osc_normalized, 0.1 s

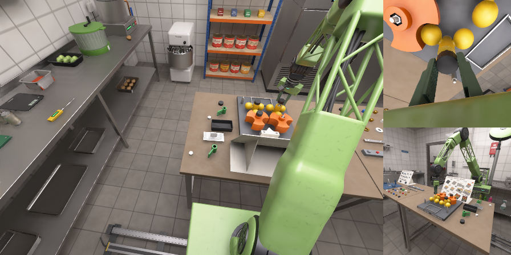R 820 -237 136, 0 0 -100, 62 78 0, 34. Base. Camera 16 205 772, 64 9 -77, 13 -99 0

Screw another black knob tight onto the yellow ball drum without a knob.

[0.000, 0.000, -0.014, 0.000, 0.000, 0.079, 1.00, 0.000, 0.000, 0.000]
